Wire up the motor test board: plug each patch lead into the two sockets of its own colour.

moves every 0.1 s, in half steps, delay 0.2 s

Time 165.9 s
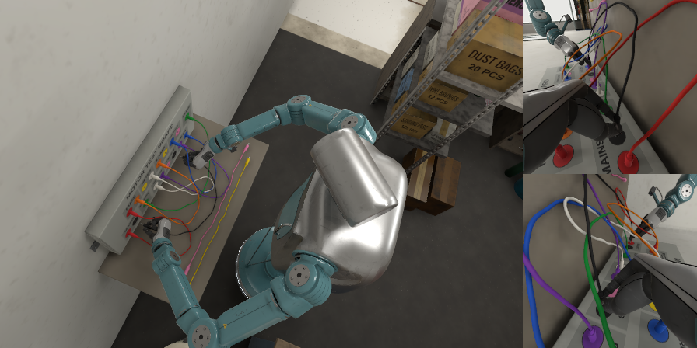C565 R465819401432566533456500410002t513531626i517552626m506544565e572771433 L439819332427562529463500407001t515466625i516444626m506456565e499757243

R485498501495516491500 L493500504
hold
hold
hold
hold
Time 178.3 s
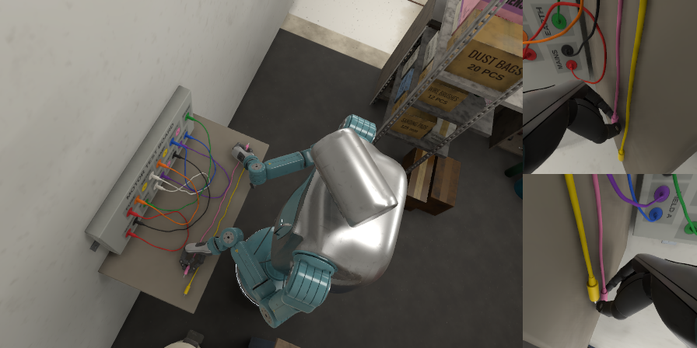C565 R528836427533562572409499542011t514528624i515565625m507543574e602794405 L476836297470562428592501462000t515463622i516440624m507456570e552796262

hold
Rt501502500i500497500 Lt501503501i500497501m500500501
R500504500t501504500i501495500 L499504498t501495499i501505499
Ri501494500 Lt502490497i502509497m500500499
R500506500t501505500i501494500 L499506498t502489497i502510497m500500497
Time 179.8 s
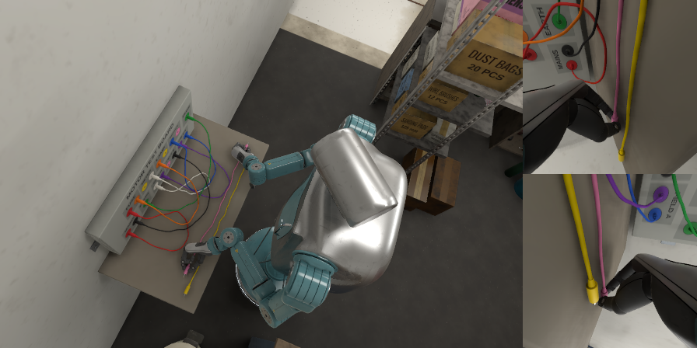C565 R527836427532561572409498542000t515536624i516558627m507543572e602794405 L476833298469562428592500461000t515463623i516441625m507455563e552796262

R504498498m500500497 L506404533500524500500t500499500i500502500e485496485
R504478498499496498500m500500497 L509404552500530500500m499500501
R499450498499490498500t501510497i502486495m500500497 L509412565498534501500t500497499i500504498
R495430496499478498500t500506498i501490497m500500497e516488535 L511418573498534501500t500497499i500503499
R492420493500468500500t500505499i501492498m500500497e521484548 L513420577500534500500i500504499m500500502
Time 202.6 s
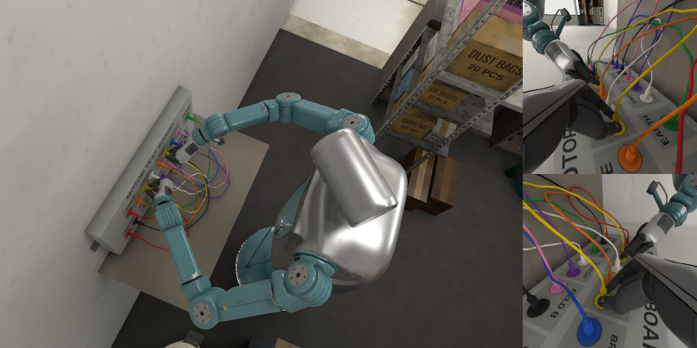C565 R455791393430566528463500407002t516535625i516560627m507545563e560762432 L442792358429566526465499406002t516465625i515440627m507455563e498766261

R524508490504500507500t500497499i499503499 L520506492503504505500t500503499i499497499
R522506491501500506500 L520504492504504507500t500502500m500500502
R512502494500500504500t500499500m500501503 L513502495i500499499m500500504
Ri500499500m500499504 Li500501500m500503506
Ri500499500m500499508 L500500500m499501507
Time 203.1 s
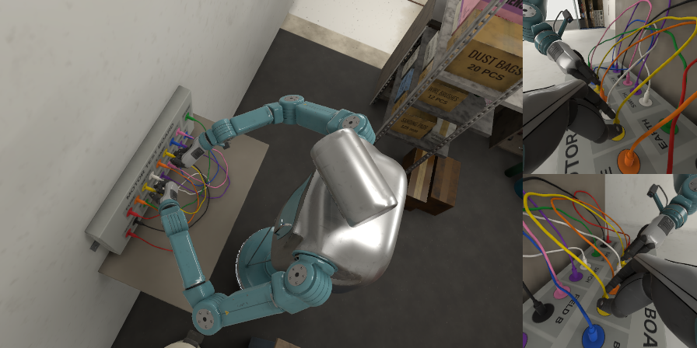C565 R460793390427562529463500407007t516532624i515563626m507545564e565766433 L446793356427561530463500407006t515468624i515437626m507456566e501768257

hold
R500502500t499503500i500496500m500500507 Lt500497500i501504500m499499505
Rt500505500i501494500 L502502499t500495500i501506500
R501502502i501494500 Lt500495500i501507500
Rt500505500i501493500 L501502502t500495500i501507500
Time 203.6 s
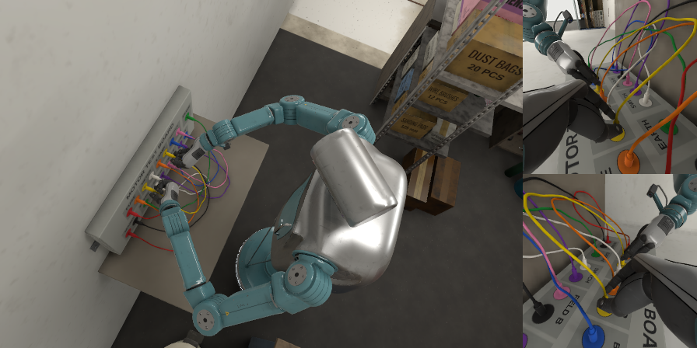C565 R460793390427562529463500407001t515535624i516558626m507544574e565766433 L446793356427562530463500407000t515465625i516442626m506457574e501768256

Rt500505500i501494500 Lt500495500i500503500
R498500501t499501500i500497499 L498500501t500496499i500505498
Rt500504498i501494497m500500499 Lt500493497i501508496m500500498
Rt501511497i502487496m500500497 Li501506497m500500497
R496500502t501515495i503484495 L496500500
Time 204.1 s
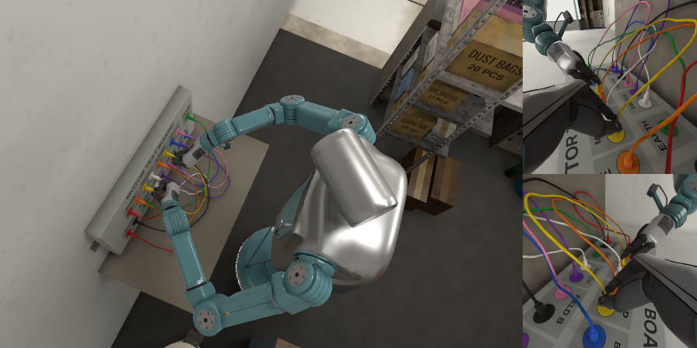C565 R460793391427562529463500407000t515537625i516554626m507544574e565766433 L446793356427562530463500407000t515463625i516446626m506457573e501768257

R495498503m500500497 L494498501m501500497
R489498506t501515495i502484494m500500497 L489496501m501500497
R485496510m500500497 L481496503m500500497
R480496513m500500497 L475496504m500500497
R474496518m500500497 L469496505
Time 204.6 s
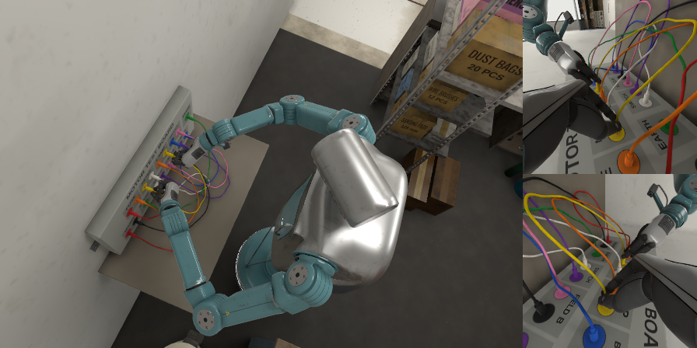C565 R459793391427562529463500407000t516538625i516552626m507544569e564765433 L446793356427562530462500407000t516463624i516446625m507456569e501768257

R471496522 L465498507
R474494523m500500497 L465500507i501506498
Lm500500501
Lt496494498
Rm500501498 L491510500i501506498
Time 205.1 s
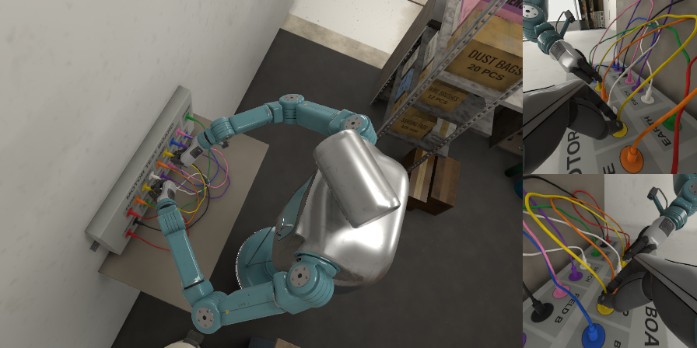C565 R458793391428563528464500407000t517538625i516552626m507544565e563764433 L442791357427561530462501407000t516459623i517446625m507456567e499766259

Lt500496499i501507498
R475494522 Lt500495498i501508497m500500499
R477494521
R492494511501500502500t499509496i502491496m500500501 L506502495499500498500t500499499i501503498m500499500
R512492501t498496499i500505500m500499506 L526492489t500510501i500492500m500500502
R544478488500500500500t498485500i499517500m500499509 L551476473500500500500t500519502i499482501m500500504
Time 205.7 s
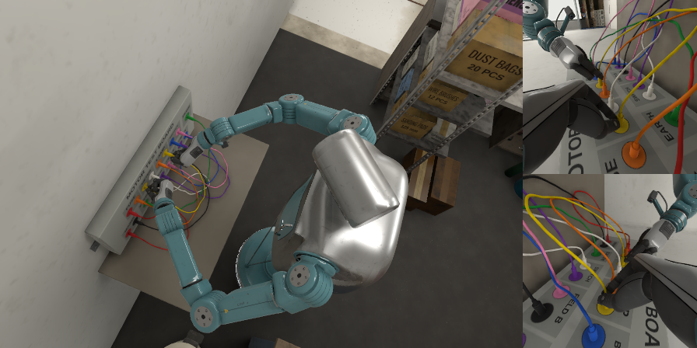C565 R458793391428563528464500407000t517538625i516553626m507545563e563764433 L442791357427561530462501407000t516458623i517447625m507456567e499766258

R579460479t498482500i498518499m499501507 L573456458t499519502i498481501m500500504
R597448487i498516499 L578448441m500499503
R594448503t500494500i499507499m500500502 L569450434m500500502
R582454514i500502500 L557458436t500502500i500499500m500500502
R574460516 L548464445
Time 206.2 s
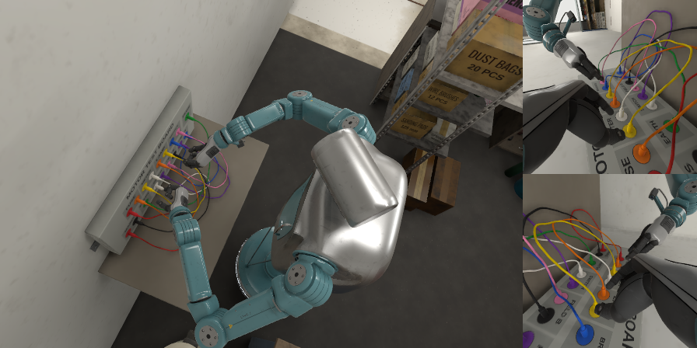C565 R477783389428563528464500407023t515521624i515573625m506545572e575764441 L458780345427561530463501407022t515478625i515428625m507456572e504765243

R557470511m500499501 L537470458m500500502
R538480507 L524480472
R516490505 L510492485
Rm500500501
hold
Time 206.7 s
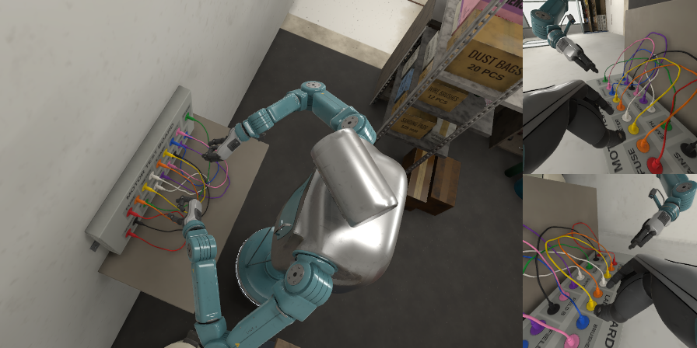C565 R490776392428563528464500407022t515521624i515573625m506543574e584760447 L467774335427561530462501407022t515479625i515427625m507456574e508759231

L500500500
hold
hold
hold
hold
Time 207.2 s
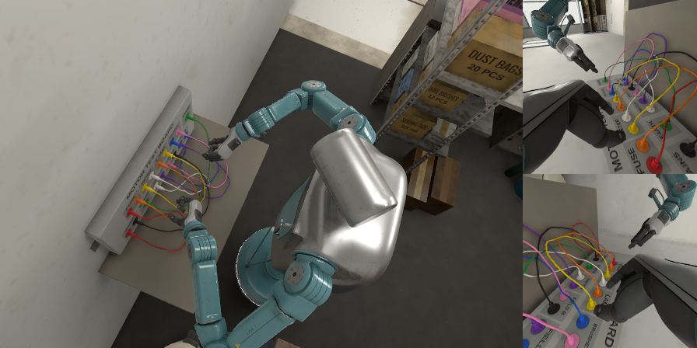C565 R490776392428563528464500407022t515521624i515573625m506543574e584760447 L467774335427561530462501407022t515479625i515427625m507456574e508759231

hold
hold
hold
hold
hold
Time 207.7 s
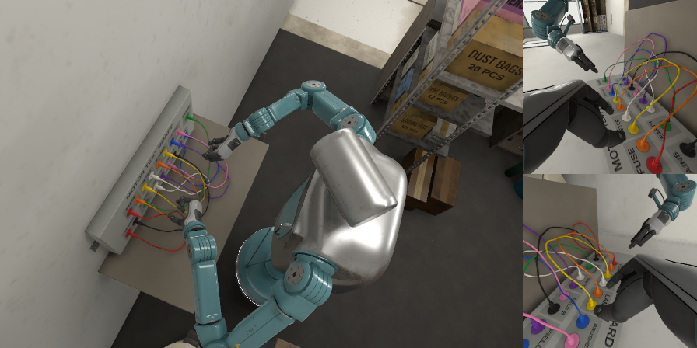C565 R490776392428563528464500407022t515521624i515573625m506543574e584760447 L467774335427561530462501407022t515479625i515427625m507456574e508759231

done
